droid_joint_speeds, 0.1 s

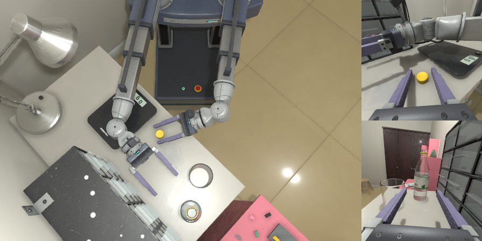R joints 10 100 142 87 -53 92, 857 -116 90, 73 68 -4, 68 -73 0, 80. L joints -10 101 80 69 -67 99, 680 -145 19, 24 -91 -34, -97 -25 0, 50. Torso joints 560. Camera 903 -61 974, -28 0 -96, 0 100 0

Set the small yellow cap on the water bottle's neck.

[0.00, 0.000, 0.000, 0.00, 0.00, 0.00, 0.00, 0.01, -0.002, -0.002, -0.06, -0.02, 0.02, 0.37, 0.000]
